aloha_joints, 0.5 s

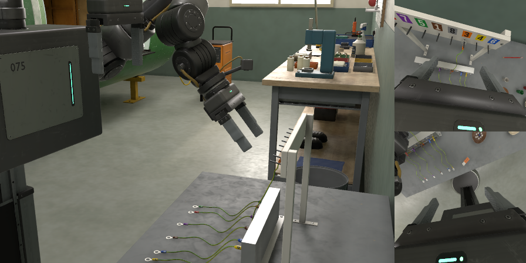R joints 153 2 -99 109 -53 55 -148, 316 22 454, 0 0 -100, 0 -100 0, 110. L joints 133 17 -128 134 -64 -19 28, 521 205 285, 62 10 -78, 15 -99 0, 100. Torso joints 760. Camera 862 -665 574, -46 84 -28, 88 48 0
[2.327, 0.304, -2.237, 2.343, -1.124, -0.329, 0.487, 0.91, 2.664, 0.027, -1.729, 1.908, -0.932, 0.965, -2.586, 1.00, 0.760]

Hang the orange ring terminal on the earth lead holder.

[2.372, 0.356, -2.192, 2.315, -1.095, -0.147, 0.411, 0.91, 2.664, 0.028, -1.729, 1.908, -0.933, 0.965, -2.586, 1.00, 0.760]
